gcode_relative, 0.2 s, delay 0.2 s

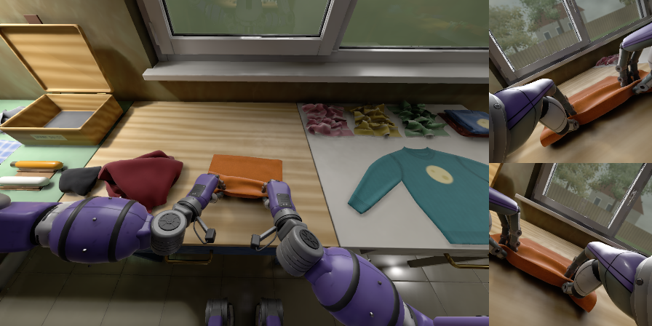R 405 -69 812, 46 16 -87, 89 -7 45, 9, tips 16 32 124, 22 56 125, 4 57 125, -13 54 122. L 423 77 811, 40 -27 -88, -88 15 -45, 7, tips 15 -32 125, 21 -53 126, 4 -54 126, -13 -53 121. Base. Head 0 53. Camera 165 0 1293, 61 0 -79, 0 -100 0

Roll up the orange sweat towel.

T1 G91 G1 X0.5 Y-0.6 Z2.0 A0.0 B1.5 C0.5 S0.0
T2 G91 G1 X1.7 Y0.1 Z1.6 A0.2 B1.2 C-0.3 S0.0
